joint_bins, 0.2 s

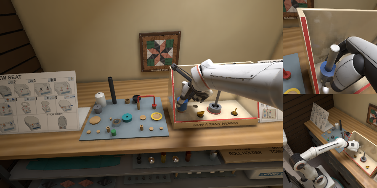R joints -2 -17 129 -32 32 61, 570 15 97, 27 31 -91, 74 -67 -1, 47, tips 21 31 176, 34 98 178, 9 100 178, -14 61 79, -31 60 72. Torso joints 357. Base. Camera -14 215 531, 84 1 -54, -2 -100 -5

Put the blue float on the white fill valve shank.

128 128 128 128 128 128 60 128 127 128 128 129 128 128 129 128 128 128 128 128 128 128 128 128 128 128
